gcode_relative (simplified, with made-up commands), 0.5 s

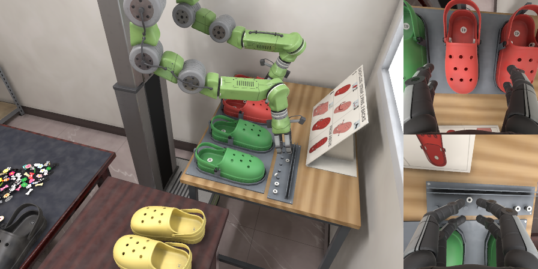R 566 -100 65, 29 -11 -95, 6 -99 13, 20, tips 18 -18 147, 18 18 147, -18 18 147, -18 -18 147. L 429 183 140, -34 3 -94, -2 100 4, 126, tips 19 75 146, 18 -76 146, -18 -76 145, -18 76 145. Base. Camera 571 -1011 898, -28 70 -66, 94 34 -3

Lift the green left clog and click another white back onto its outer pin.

T1 G91 G1 X-0.7 Y-1.5 Z-15.5 A5.0 B14.3 C-2.7 S18.6
